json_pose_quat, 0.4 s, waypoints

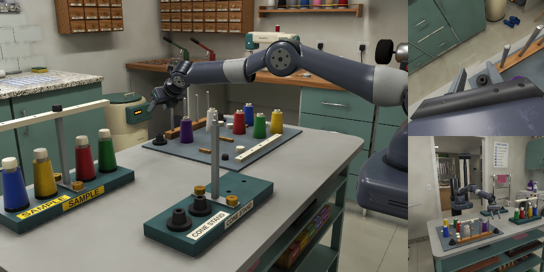R 906 47 948, 74 -23 -64, -30 -96 0, 49. Base. Camera -34 1047 1274, 56 -77 -31, -81 -59 -1
{"arm": {"position": [0.906, 0.047, 0.948], "rotation": [0.065, 0.895, -0.135, 0.421], "gripper": 0.049}, "base": [0.000, 0.000, 0.000]}

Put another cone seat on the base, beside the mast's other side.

{"arm": {"position": [0.905, 0.048, 0.838], "rotation": [0.063, 0.893, -0.136, 0.425]}}
